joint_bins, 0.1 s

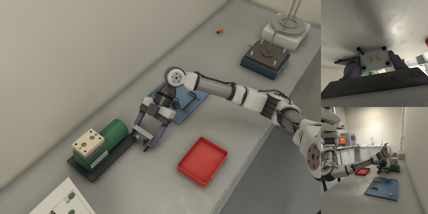R joints 61 58 -77 99 97 -80 125, 748 52 30, 3 71 -70, -100 5 1, 78. Torso joints 608. Base. Camera 379 533 866, 36 -55 -75, -82 -57 3

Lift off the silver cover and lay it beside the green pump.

127 129 128 128 128 127 129 224 128 128 128 128
